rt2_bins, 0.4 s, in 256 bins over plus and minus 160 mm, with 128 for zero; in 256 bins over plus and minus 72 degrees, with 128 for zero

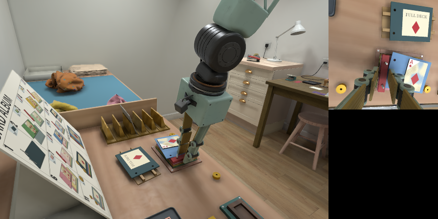R 613 -573 851, 0 -24 -97, 0 -97 24, 26. Base. Camera 927 -168 1218, -45 -80 -40, -88 48 3

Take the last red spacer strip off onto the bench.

0 128 126 128 135 128 128 217 128 128 128
